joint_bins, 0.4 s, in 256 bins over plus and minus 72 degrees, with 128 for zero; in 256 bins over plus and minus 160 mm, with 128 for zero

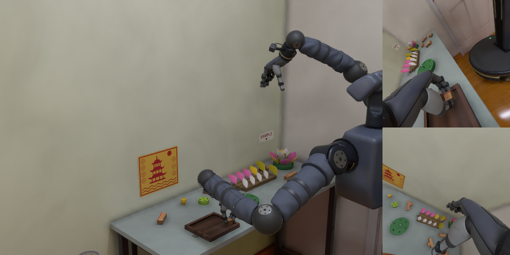R joints 144 -12 -88 50 -76 100 -117, 451 141 1220, 0 0 -100, 100 0 0, 96, tips 15 -12 123, 21 106 124, 4 106 125, -13 107 122, -28 104 102. L joints -20 65 25 102 104 -90 -75, 357 438 732, 0 0 -100, -20 98 0, 18, tips 15 -31 124, 24 -64 125, 6 -64 125, -10 -43 56, -22 -42 51. Torso joints 517. Base. Camera -834 1361 1509, 82 -52 -26, -54 -84 -2

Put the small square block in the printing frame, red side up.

128 128 128 128 128 128 128 255 128 128 128 128 128 128 128 128 128 128 128 128 128 128 128 128 128 129 129 129 127 129 70 127 138 130 129 121 129 128 120 129 128 128 128 128 128 128 128 128 128 128
